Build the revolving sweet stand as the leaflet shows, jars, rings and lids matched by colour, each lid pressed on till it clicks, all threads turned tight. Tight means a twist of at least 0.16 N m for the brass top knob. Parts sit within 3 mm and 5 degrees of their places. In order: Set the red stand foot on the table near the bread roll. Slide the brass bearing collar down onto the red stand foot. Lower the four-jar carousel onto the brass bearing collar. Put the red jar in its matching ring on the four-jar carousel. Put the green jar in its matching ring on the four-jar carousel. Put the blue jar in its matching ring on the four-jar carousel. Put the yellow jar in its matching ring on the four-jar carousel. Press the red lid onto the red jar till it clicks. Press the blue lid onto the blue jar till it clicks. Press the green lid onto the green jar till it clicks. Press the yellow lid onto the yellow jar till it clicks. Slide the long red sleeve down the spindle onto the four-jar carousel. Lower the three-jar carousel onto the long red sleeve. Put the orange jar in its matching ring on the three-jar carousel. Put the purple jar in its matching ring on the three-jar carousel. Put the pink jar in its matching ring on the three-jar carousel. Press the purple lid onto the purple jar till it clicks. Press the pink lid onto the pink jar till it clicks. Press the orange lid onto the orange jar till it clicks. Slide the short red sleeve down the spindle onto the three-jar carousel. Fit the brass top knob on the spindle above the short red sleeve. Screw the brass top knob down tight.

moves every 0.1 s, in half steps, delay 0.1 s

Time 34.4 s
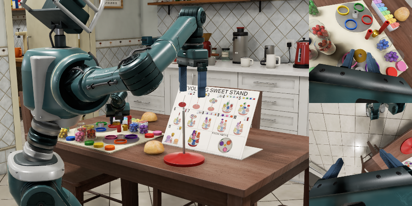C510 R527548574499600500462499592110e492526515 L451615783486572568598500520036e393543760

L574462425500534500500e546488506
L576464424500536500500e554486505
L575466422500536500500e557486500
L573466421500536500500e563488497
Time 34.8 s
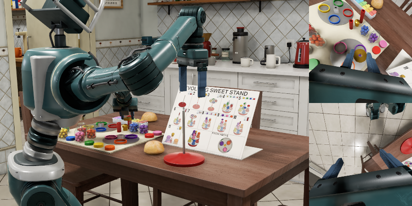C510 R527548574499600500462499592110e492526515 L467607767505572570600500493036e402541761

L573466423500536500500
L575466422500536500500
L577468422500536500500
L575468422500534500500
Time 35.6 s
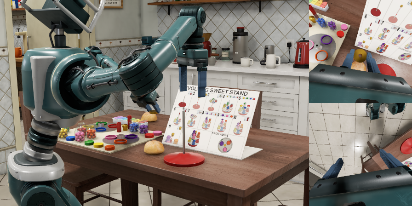C510 R527548574500600500462500592110e492526515 L499592733539571558583500444036e430533756

L574462425500532500500
L572460427500522500500
L571458430
L567458432
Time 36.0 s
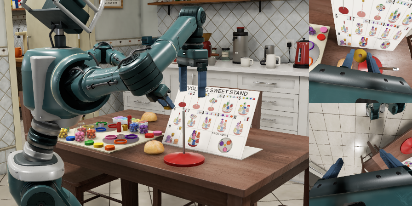C510 R527548574500600500462499592110e492526515 L515584718550572548569501428036e443529749

L559462440
L544470456
L531480471
L515490486
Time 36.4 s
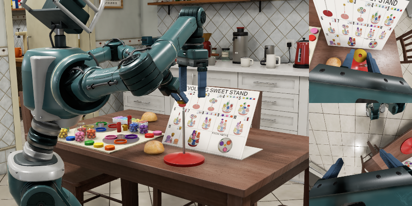C510 R527548574499600500462499592110e492526515 L528577705550572548569501427036e457526738

hold
hold
hold
hold
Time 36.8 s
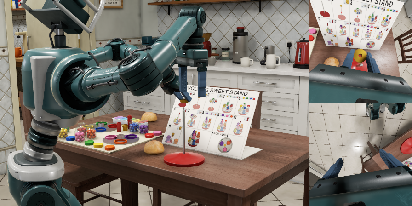C510 R527548574499600500462499592110e492526515 L530575703551572548569500427036e459525737

L495504487
L493510475
L491512469
L492514473
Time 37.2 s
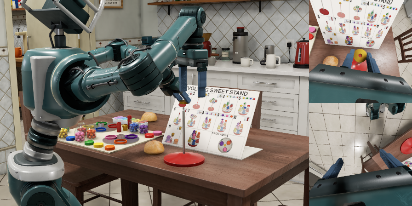C510 R527548574499600500462499592110e492526515 L529577700551572548569500427036e460526736

L494514483
L498514492
L500514498e502498498
L500514500e502500498
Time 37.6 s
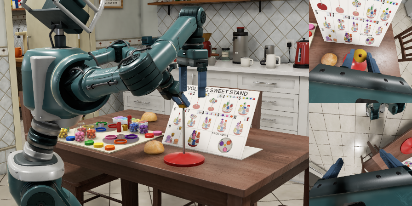C510 R527548574499600500462499592110e492526515 L528580697551572548569500427036e462527733

hold
hold
L500500500
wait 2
L500506500
L500514500
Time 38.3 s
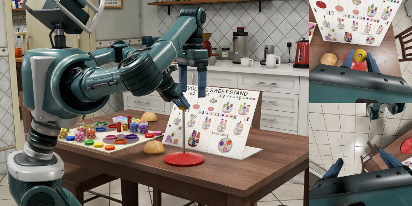C510 R527548574499600500462499592110e492526515 L528581697551572548569500427036e462527733

L500520498
L500526498
L500542500
L500560500
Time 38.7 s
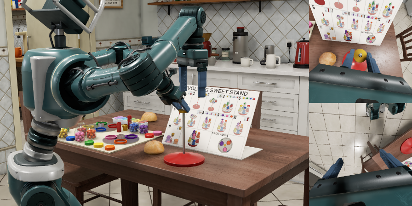C510 R527548574499600500462499592110e492526515 L528585697551572548569500427036e463530733

L500572500
L500578500
L500580500
L498582500
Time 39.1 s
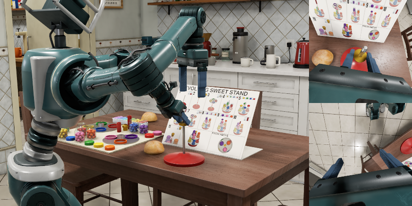C510 R527548574499600500462499592110e492526515 L528600697551572548569501427036e465538732

L498580498
L500578498e507540486
L500570500e505536487
L500556500e502530491
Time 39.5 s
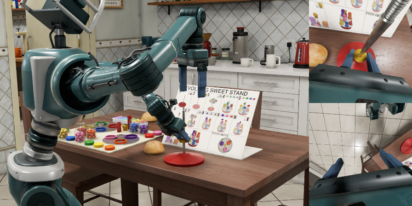C510 R527548574499600500462499592110e492526515 L528617697550572548569501427036e466547729

L498538500e501522494
L500524498e501512496
L500518498
L500516500
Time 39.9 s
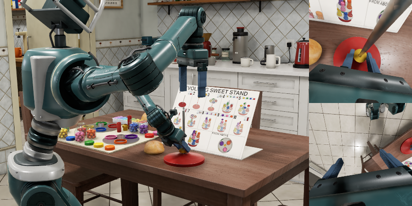C510 R527548574499600500462499592110e492526515 L528627697551572548569500427036e467552727

L500508500
hold
hold
L500500500500500500500
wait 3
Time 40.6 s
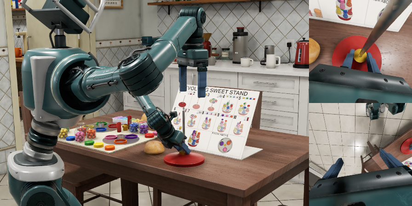C510 R527548574499600500462499592110e492526515 L528628697551571548569500427036e467553727

L500500500500500500518
hold
hold
hold
L495496497
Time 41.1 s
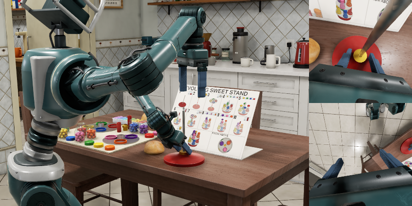C510 R527548574499600500462499592110e492526515 L528628697551571548569500427054e467553727

L485484489
L470468486
L458452495498500500500
L446446516498496500500
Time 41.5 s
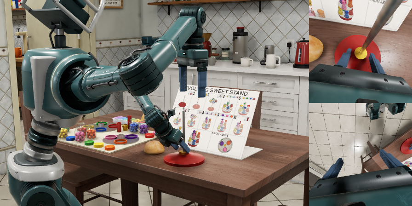C510 R527548574499600500462499592110e492526515 L525625695551571548569500427054e467552728

L438446544500488502500
L431452568500480502492
L430458585500470500500
L432466592500464500500e442478551
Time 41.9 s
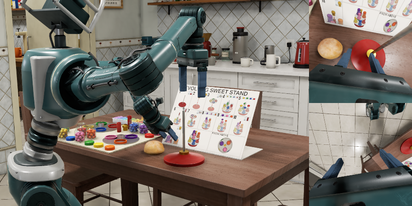C510 R527548574499600500462499592110e492526515 L512613703547572551574500433048e459545738

L435472598502462500500e436478553
L436478600500462500500e429482550
L436482602500462502500
L438484601500462502500
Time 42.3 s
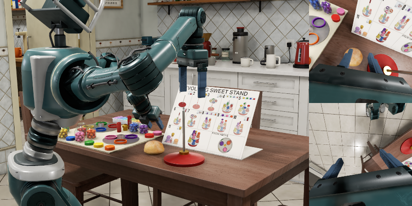C510 R527548574499600500462499592110e492526515 L497607723532572562589499454046e445541749

L438488599502462500500
L436490600502462500500
L436492602500462500500
L438494601500464500500
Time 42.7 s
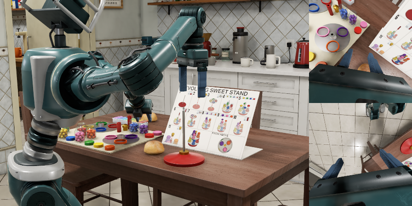C510 R527548574499600500462499592110e492526515 L483604744514572568598500481046e427540757

Re500502500 L438496599500464500500e427494514
L437498597500462502500
L437500597500462502500
L437502597502464500500
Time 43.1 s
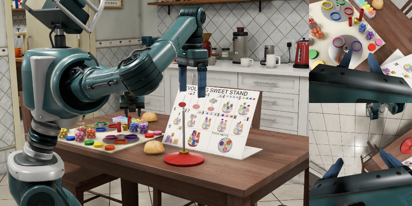C510 R527548574499600500462499592110e492526515 L469603765494572569600500508046e410539760

L437506597502464500500
L437508597500462500500
L437510595500464500500
L437510595502464500500
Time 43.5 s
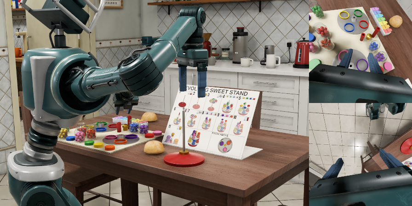C510 R527548574499600500462499592110e492526515 L456605786475572565593500535046e399540760

L438514593502464500500
L438518593500462500500e505500503
L440522593500464500500e515498501
L442524590500466500500e523502501
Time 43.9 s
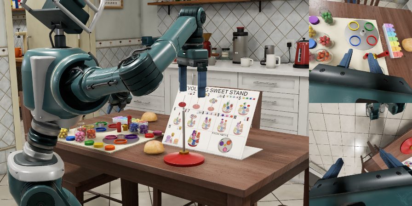C510 R527548574499600500462499592110e492526515 L442608806458572555580500560046e397541760

L440530591500470500500
L445534587502476500500
L450538582
L458538572
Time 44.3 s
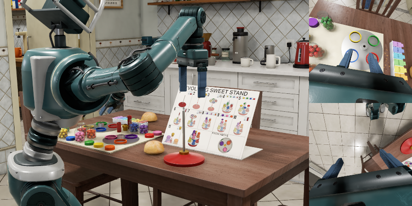C510 R527548574499600500462499592110e492526515 L429614825447572545564500577046e403543761

L470532551
L486524530500502500500
L497512513
hold
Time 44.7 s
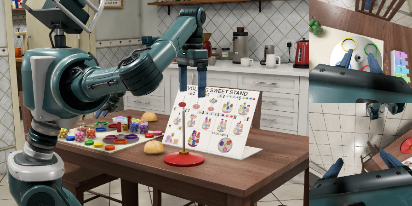C510 R527548574499600500462499592110e492526515 L421621837446572544563500577046e409548760

hold
L502518498
L502534498
L502542498
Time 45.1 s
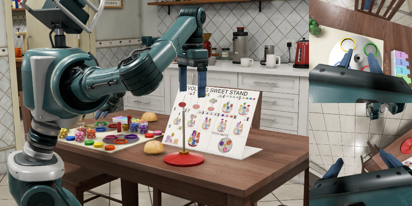C510 R527548574499600500462499592110e492526515 L421622837447572544564500577046e410549760

L502542500
L502536500
L500526500
L500514500
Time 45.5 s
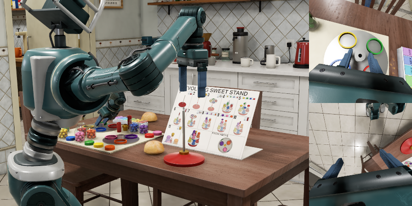C510 R527548574499600500462499592110e492526515 L422631837446572544564500577046e414555759

hold
hold
L500500498500500500475
hold
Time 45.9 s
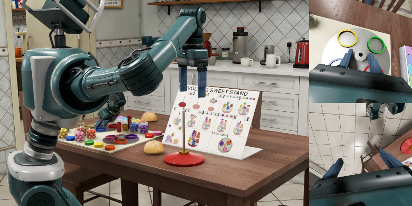C510 R527548574499600500462499592110e492526515 L422633837446572544564500577046e415556758

hold
hold
L500496500
L500480502
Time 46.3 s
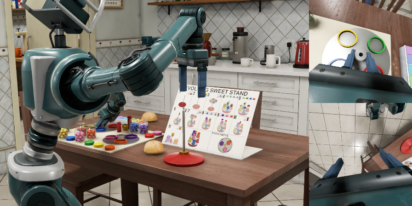C510 R527548574499600500462499592110e492526515 L422633837446572544564500577032e415556758

L500458500
L506432490500502500500e466450513
L517416476500504500500
L532416458500514500500
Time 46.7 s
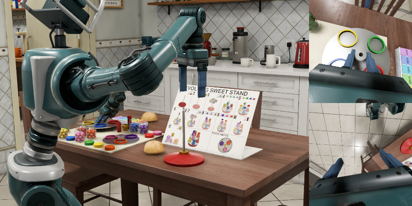C510 R527548574499600500462500592110e492526515 L422625836447572545564500577032e411550760

L543424444500524500500
L553434433500530500500
L558440428500530500500
L559446424500530502500
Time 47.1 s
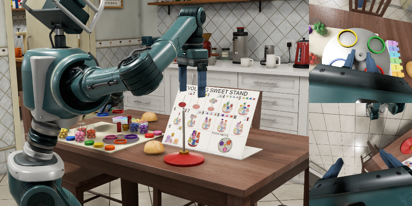C510 R527548574499600500462499592110e492526515 L431609825455572552575500566032e397541760

L561450421500530502500
L563454421500530500500
L564456419500530500500
L566460416500532500500
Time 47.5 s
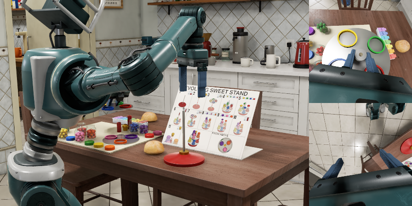C510 R527548574499600500462499592110e492526515 L444599809467572561588500547032e391540759

L566462416500532500500e516488501
L566464416500530500500e527484502
L567466414500530500500e538486504
L567468414500530500500e542488503
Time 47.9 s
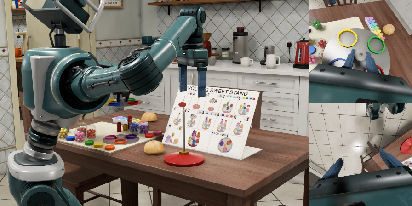C510 R527548574499600500462500592110e492526515 L457591791482572567597500526032e394538760

L567470412500532500500e544486503
L565472412500530500500e549484502
L567472412500530500500e561478497
L567474412500530500500
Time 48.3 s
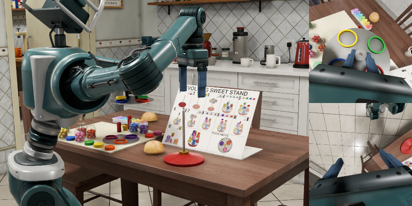C510 R527548574499600500462500592110e492526515 L472585773498572569600500504032e403535760

L565474410500530500500
L565476410500530500500
L565480410500532500500
L567480410500532500500
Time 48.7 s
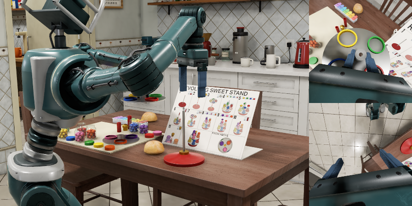C510 R527548574499600500462499592110e492526515 L486580755513572568598500481032e418531759

L567480410500530500500e573478476
L566484408500530500500e575478469
L566484408502530498500e572480466
L564486408500530498500e568486463
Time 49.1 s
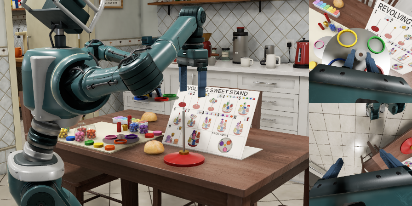C510 R527548574499600500462500592110e492526515 L500576735528572563591500459032e434527754

L564488408500532500500e565486459
L564492406500532500500
L564492408500530498500
L561496411500528498500
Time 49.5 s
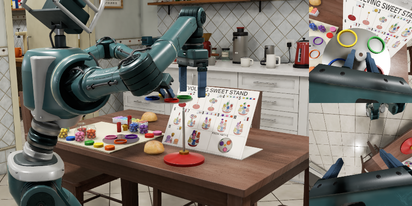C510 R527548574499600500462499592110e492526515 L515574716542572555580500439032e448524745

L555498421502522500500
L540500438502514500500
L526500460
L512500481
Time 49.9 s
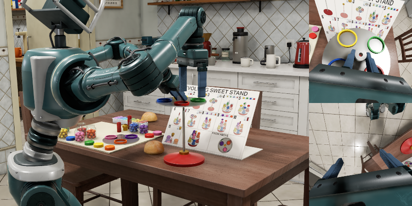C510 R527548574499600500462499592110e492526515 L526574699550572548569501427032e460524735

hold
hold
hold
hold
L498508500
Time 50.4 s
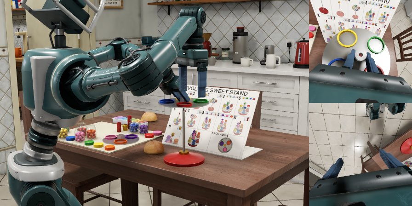C510 R527548574499600500462499592110e492526515 L528574697550572548569500427032e462524733

L498516500
L498518498
L498514498
L498512498
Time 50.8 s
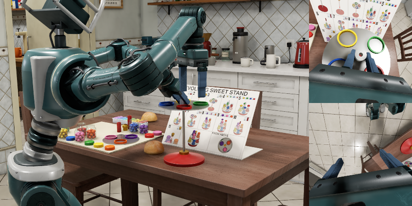C510 R527548574499600500462499592110e492526515 L528577697550572548569500427032e462526733

L500510500
L500506500
hold
hold
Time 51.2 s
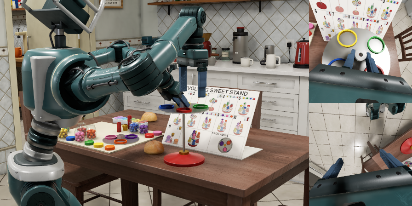C510 R527548574499600500462499592110e492526515 L528580697550572548569500427032e462527733

hold
L500504500
L500512500
L498516498
L498520498e502504500
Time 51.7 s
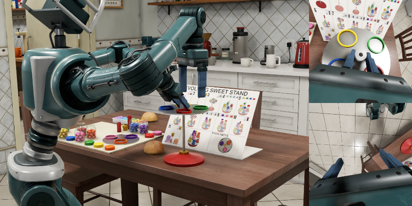C510 R527548574499600500462499592110e492526515 L528582697550572548569500427032e462528733

L500536498e504512499
L500554500e507526496
L498566500e507534496
L500572498e510538492
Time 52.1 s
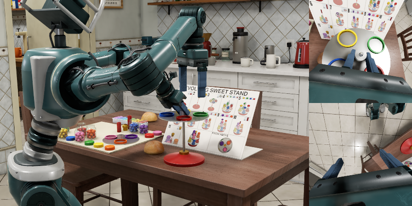C510 R527548574499600500462499592110e492526515 L528590697550572548569500427032e464532733

L500576498
L498576498
L498576498
L500572498
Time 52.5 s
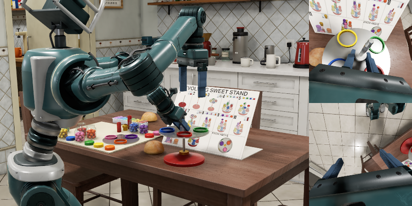C510 R527548574499600500462499592110e492526515 L528606697550572548569500427032e465541731

L498562500
L498548500
L500532498
L500520498
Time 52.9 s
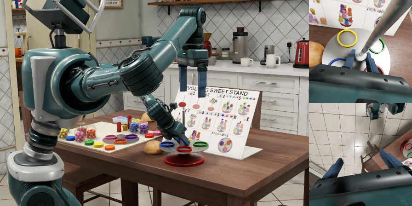C510 R527548574499600500462499592110e492526515 L528620697550572548569500427032e466549729

L500514500
L498512500
L498506498
hold
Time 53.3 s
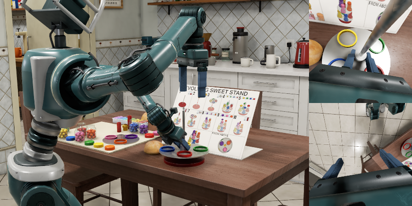C510 R527548574499600500462499592110e492526515 L528625697550572548569500427032e467552728

hold
L500498500500500500500
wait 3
L500500500500500500514
hold
hold
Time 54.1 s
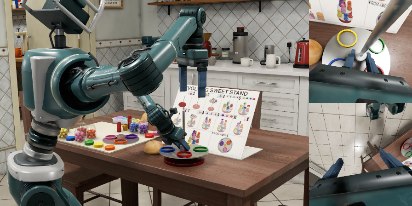C510 R527548574499600500462499592110e492526515 L528625697551572548569500427033e467552728

hold
hold
L493486497
L486470493
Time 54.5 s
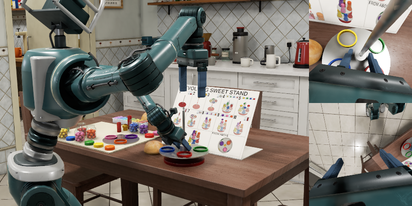C510 R527548574499600500462499592110e492526515 L528625697551572548569500427046e467552728

L470456502498500500500
L450450517
L430452537495492505500
L417462553492482510518
